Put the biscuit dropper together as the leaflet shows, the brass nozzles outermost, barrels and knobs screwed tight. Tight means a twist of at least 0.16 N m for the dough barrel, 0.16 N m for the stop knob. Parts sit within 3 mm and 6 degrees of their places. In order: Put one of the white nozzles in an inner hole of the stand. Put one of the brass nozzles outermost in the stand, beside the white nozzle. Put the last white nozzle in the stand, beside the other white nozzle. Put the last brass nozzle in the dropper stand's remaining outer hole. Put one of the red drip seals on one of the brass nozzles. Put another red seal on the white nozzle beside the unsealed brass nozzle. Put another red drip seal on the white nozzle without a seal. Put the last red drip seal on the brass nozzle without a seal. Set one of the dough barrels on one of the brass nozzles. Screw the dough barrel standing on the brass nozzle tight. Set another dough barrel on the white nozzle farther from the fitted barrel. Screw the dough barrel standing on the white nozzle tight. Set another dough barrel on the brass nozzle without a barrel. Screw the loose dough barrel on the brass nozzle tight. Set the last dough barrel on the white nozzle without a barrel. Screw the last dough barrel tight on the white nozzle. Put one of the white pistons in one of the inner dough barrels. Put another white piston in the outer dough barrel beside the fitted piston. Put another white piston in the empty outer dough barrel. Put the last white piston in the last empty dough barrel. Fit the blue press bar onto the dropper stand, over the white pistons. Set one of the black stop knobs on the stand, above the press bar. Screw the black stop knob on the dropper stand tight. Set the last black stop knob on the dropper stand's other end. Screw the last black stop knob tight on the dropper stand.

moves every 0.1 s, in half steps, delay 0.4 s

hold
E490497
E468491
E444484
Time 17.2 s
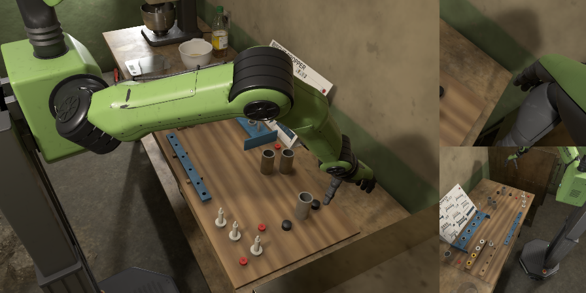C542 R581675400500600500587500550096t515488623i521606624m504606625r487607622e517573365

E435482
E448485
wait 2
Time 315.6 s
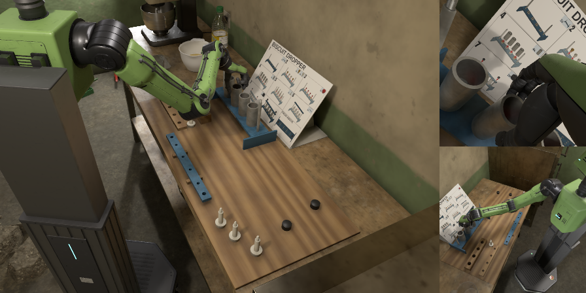C542 R521706573514598487577498564045t515515624i524575626m507575626r490540566e480671491

R504500495529564521500t500505499i500496499m500496499
R504500494530564518500t501516496i499490498m499490497r500500497
R503500492529566517500t503527492i498485497m499484495
R501498493523552513500t506530491i498483496m499484495r500500497
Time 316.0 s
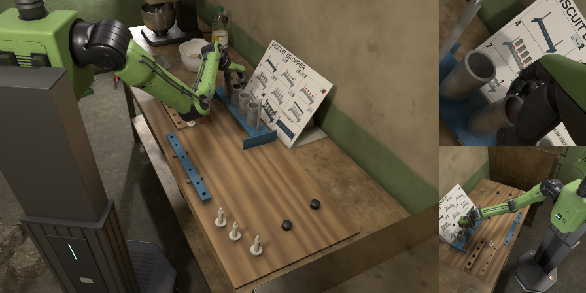C542 R521706573509599490583498556042t515519624i524576626m507576626r490540566e481671492

R500498496510526506500t509530491i498483496m499483495r500500497
Rt512529491i497484496r500500497
R500498496500502500500t514527493i497486497m499484496r500500497
R501498497500502500500t515524494i497487497m499486496r500501497
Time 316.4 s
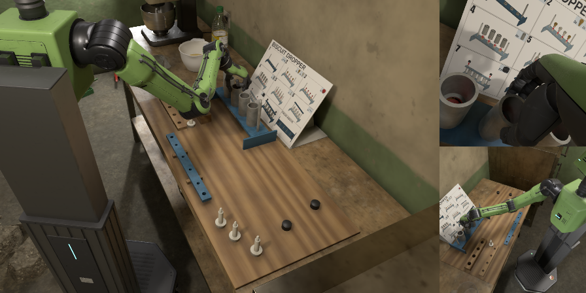C542 R521706573495599511599503512037t509522623i525574625m507575625r490540564e481671492

Rt515522495i497488498m499487497
R499498498t516521495i497490498m499488497r500501497
Rt516519496m499489497
R499498498t515517497i497491498m499490498r500501498
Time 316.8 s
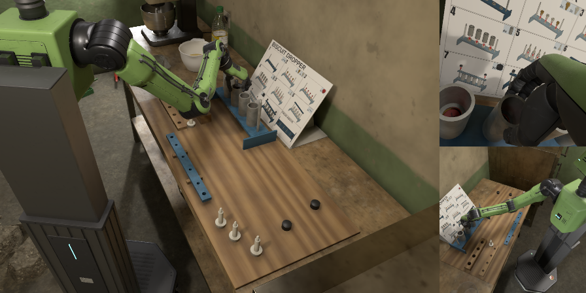C542 R521706573495599514600504506037t508522623i525573625m507575625r490540560e481671492

hold
R499496498t514516497m499491498r500501499
Ri497491498
hold
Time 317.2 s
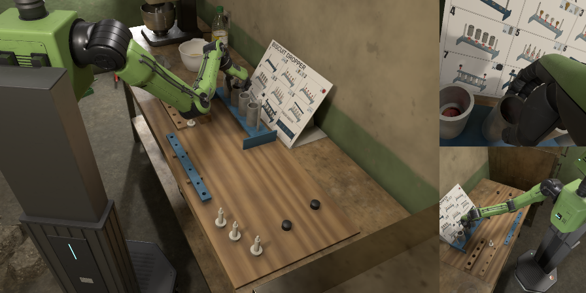C542 R521706572495599514600504507038t510521624i525573626m507575625r490542556e481671492

Rt514518496i497490498m499490497
Rt511514498i498492499m499492498
Rt504505500i499497500m500497500
Rt500499500i500501500m500501500
R499498498t500498500i500502500m500502500
Rt501497500i500503500m500503500
Rt501496500i500504500m500504500
Rt503492500i500507500m500507500r500498505
Rt503494500i499505499m500504499r500499505
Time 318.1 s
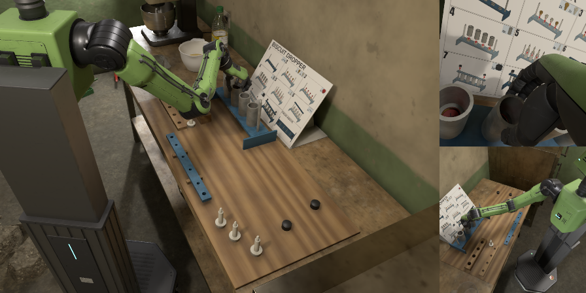C542 R521706572495599514600504506042t509519624i525576626m506577626r490543555e481671492

Rt503496500r500500506
Rt502499500r500499505
R500496500r500499505
R498476501500504500500t501500500r500499503
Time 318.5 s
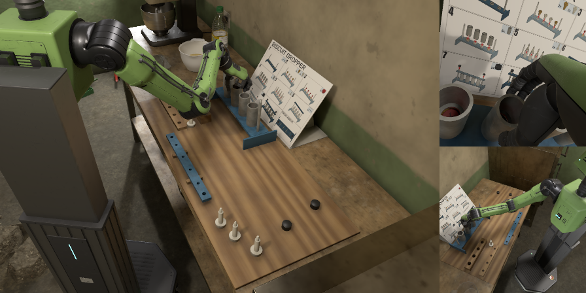C542 R521706572495599514600504505055t512512624i524582626m506583626r490541559e481671492

R496454500500506500500t501505500i500495500m500496500
R479442495499502498500t501511500i500489500m500489500r500500501
R458448488496492497500t501508500i500496500m500497500r500499500
R427476481494472496500t500501500i500499500m500499500r500500501
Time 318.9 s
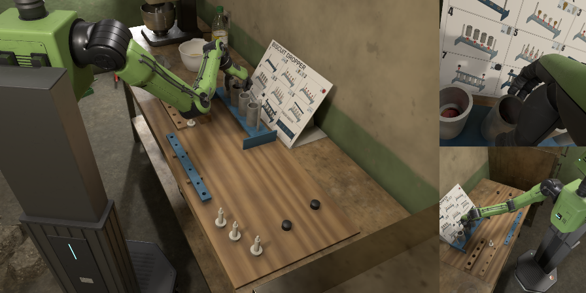C542 R521704572495599514600505504056t514511624i524583625m506583625r490541565e481670493

R404508475491456496500t500503500i500496500m500496500
R397526474491446496500t500510498m500493499r500500499
R403532478493444495500t500502500i500498500m500498500r500500499
R409534480493444495500t500505500i500498500m500498500
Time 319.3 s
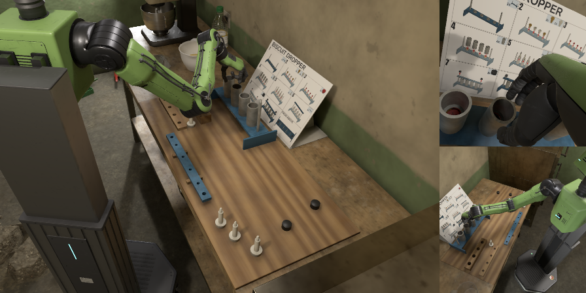C542 R512695570496599511599503512042t515520624i524576625m507577625r490540566e481671491

R409534480493444495500t501512498i499493499m500493499r500500498
R411534481495446496500t500501500i500499500m500499500r500500501
R414534481495450496500t500494501m500502501
R423532481496456497500
